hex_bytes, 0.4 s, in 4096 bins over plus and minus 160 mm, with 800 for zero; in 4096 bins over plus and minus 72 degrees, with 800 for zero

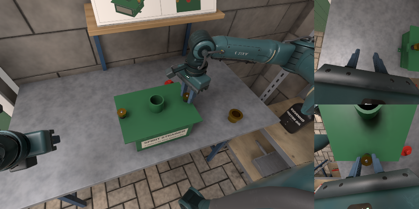R 125 439 395, -1 100 -1, -54 0 84, 31. L -284 399 188, -14 85 52, 97 0 26, 40. Base. Camera 552, 2 78 63, 100 -3 0

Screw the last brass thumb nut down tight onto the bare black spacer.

8008008007FF80185FC4B800800800800800800A2B800800800
